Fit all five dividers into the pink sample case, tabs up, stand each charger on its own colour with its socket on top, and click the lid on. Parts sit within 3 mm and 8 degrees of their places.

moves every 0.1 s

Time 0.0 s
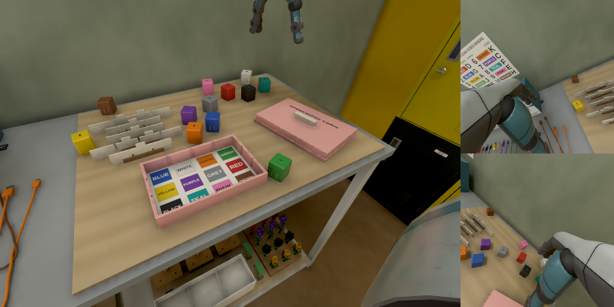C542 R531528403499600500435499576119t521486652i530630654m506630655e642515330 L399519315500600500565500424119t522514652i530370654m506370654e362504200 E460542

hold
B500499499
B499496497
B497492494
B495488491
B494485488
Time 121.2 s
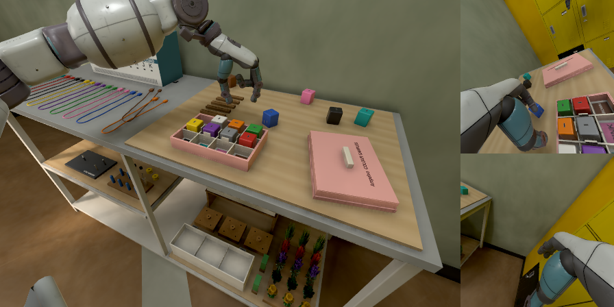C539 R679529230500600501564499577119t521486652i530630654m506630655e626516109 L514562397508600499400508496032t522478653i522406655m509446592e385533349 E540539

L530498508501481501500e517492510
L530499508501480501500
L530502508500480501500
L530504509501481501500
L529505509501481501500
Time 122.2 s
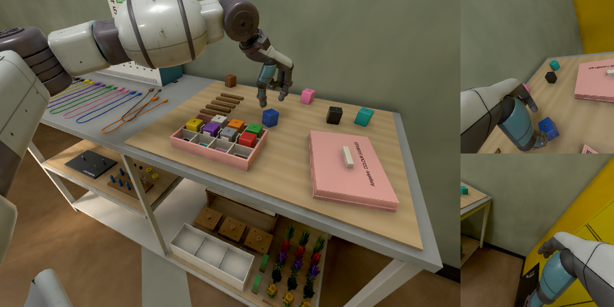C539 R679529230500600501564499577119t521486652i530630654m506630655e626516109 L537567403503600501415503447032t522478653i522406655m509446593e403529358 E540539

hold
hold
hold
L500504499
L500508499
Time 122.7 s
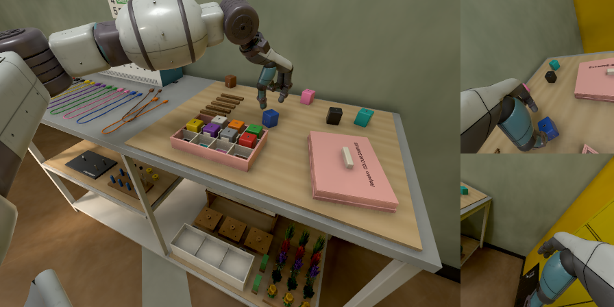C539 R679530230500600501564499577119t521486652i530630654m506630655e626516109 L537569403503600502415504447032t522478653i522406655m509446593e403529358 E540539

L500514499
L500516500t500498500i500502500
L499516501t500495500i501505500
L499512501t500495500i501505500
L500507500t500495500i501505500
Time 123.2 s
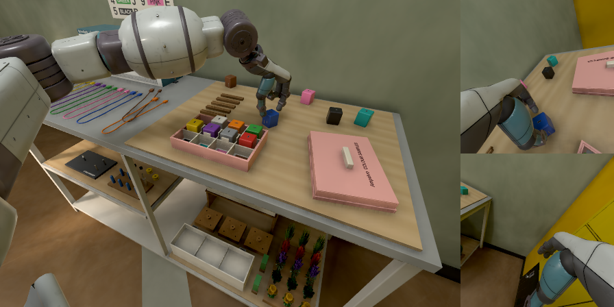C539 R679530230500600501564499577119t521486652i530630654m506630655e626516109 L537576403503600502415504447026t522474653i522410655m509446593e402532358 E540539

L500504499t500496500i500505500
Lt500496500i500505500
L500501500t499496500i500505500
Lt500498499i500503499
Lt500494498i501507498m500500498
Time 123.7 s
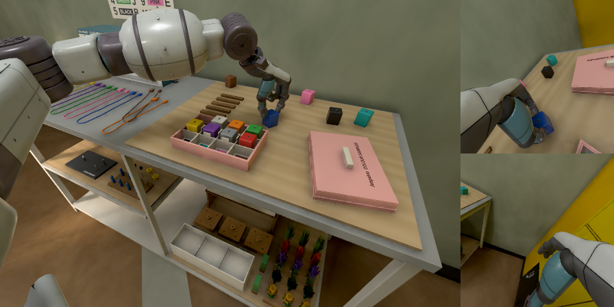C539 R679530230500600501564499577119t521486652i530630654m506630655e626516109 L537577403503600502415504447020t521471653i523415655m509446593e402532358 E540539

L500500500t501489498i502511498m500501496
L500494500t501488498i502511498
L499487500500502500500m500500496
L494478500500506499500t501488498i501511498m500500496
L487472499500512498500m500500496
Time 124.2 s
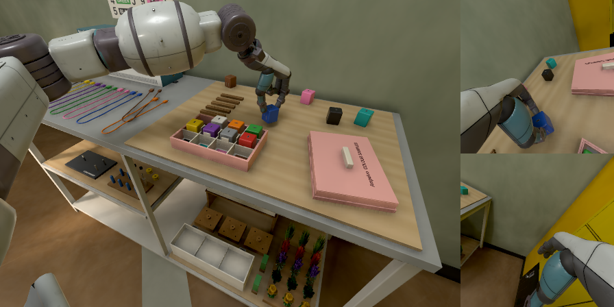C539 R679530230500600501564499577119t521486652i530630654m506630655e625516109 L535571403504600502412504452018t522470653i523415655m509446586e401532357 E540539

L477471498500516498500i501512497m500500496
L469474497500519498500
L463480496500520498500m500500496e474498487
L461484496499520498500
L460488496499520499500
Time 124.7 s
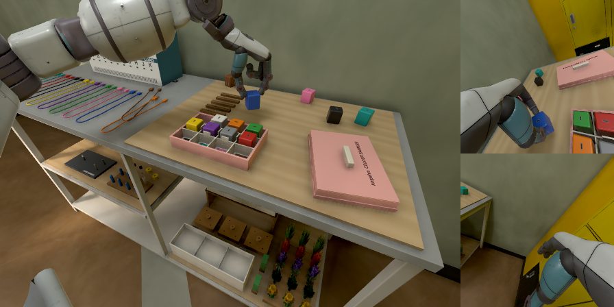C539 R679529230500600501564499577119t521486652i530630654m506630655e626516109 L518559401508600501402508484019t522470653i523416655m509446580e390530351 E540539

L460491496499520499500m500499498
L459495496499520499500
L458496496499520499500
L458498495499520499500
L458500496499520499500
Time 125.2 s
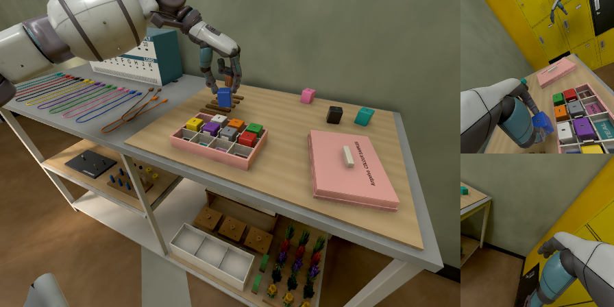C539 R679529230500600501564499577119t521486652i530630654m506630655e626515109 L497556399511599498402511518019t522470653i523416655m509445579e380532345 E540539

L459503496499520499500
L461506496499519499500
L469510496499515499500
L477512498499510500500
L488513499499505501500e497499498
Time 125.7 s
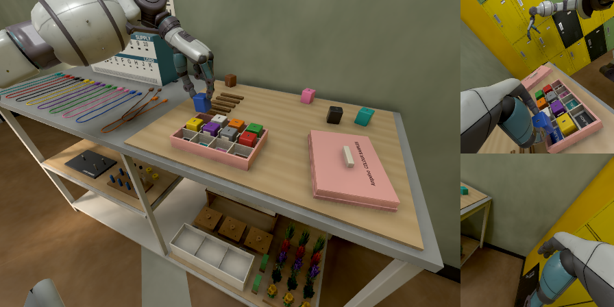C539 R679529230500600501564499577119t521486652i530630654m506630655e626515109 L482560397513599495411514543019t522470653i523416655m509445579e374534341 E540539

L496511500e499498499
L500506500
L500504500
hold
L500500500
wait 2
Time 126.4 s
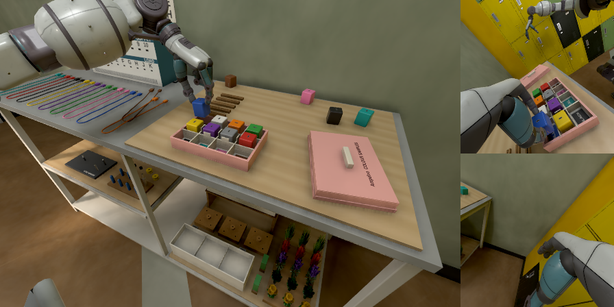C539 R679529230500600501564499577119t521486652i530630654m506630655e626516109 L481564397512599495411513543019t522470653i523416655m509445579e374534341 E540539

L500503500
L500508500
L500515501
L500520501
L500522500
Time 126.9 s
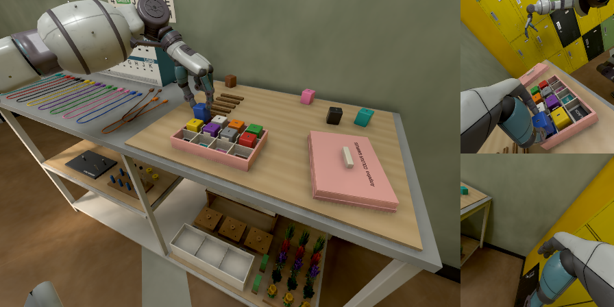C539 R679529230500600501564499577119t521486652i530630654m506630655e626516109 L481569397512599495411513543019t522470653i523416655m509445579e373535340 E540539

L500520500t501491498i501508498m500499500
L500513500t500497499i500503499
L500506500t500501500i500499500m500501500
Lm500501500
Lt500501500
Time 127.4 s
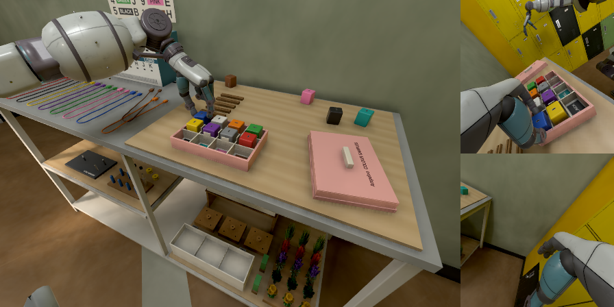C539 R679529230500600501564499577119t521486652i530630654m506630655e626516109 L481575397512599495411513543022t521472653i522414655m509445579e373536340 E540539

Li500499500
L500500500t500502500i499498500
L500499500t500502500i499497500
L500494500i500499500
L500487501i500499500
